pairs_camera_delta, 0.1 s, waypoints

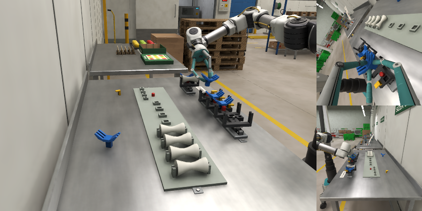R 226 -121 1151, 14 81 -57, -25 59 77, 17, tips 0 -13 198, 13 8 199, -14 8 199. Base. Camera 438, 2 -93 -37

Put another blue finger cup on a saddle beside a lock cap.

position x=+3 y=+22 z=+49 rotation rx=-2.4 ry=+5.5 rz=-4.5 grip=-14 thumb thumb_x=+0 thumb_y=+3 thumb_z=-1 index index_x=-11 index_y=-4 index_z=-3 middle middle_x=+11 middle_y=-3 middle_z=-3 | base forward=+0 left=+0 turn_left=+0.0
